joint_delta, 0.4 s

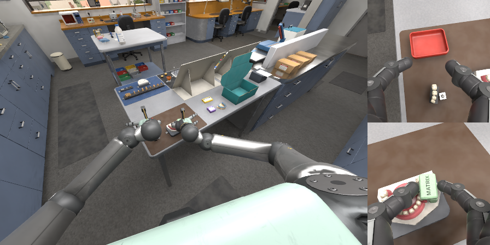R joints 33 40 -66 117 19 -72 142, 612 -135 944, 82 -1 -57, 0 -100 3, 23, tips 0 -22 145, 23 101 130, 0 19 147, -23 101 130. L joints 37 19 -52 113 -28 -96 174, 602 47 990, 75 12 -65, 11 -99 -6, 44, tips 0 32 145, 23 -102 129, 0 -30 147, -23 -102 129. Torso joints 770. Base. Camera 130 -22 1498, 63 -18 -75, -27 -96 0

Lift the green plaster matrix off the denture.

R500500501500500500500479t500522491i500496503m500469485r500496503 Lt500500500i500499500m500500500r500499500 B500500500
